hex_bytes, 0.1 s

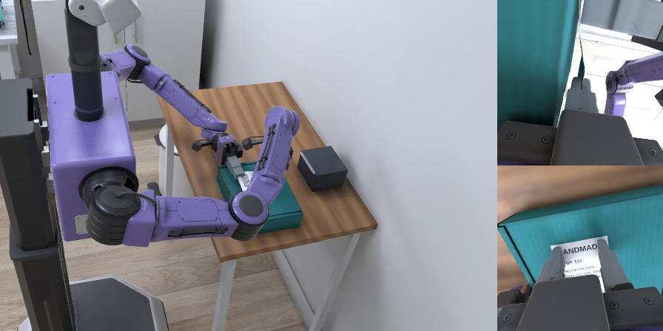R 203 1072 1127, 0 100 0, 31 0 -95, 46. L 109 1071 1128, 39 1 -92, 0 -100 -1, 0. Base. Camera 1151, 9 67 73, 99 -13 0

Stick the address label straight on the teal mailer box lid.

8037FD81A80080080082E800800800800800800FFF800800800
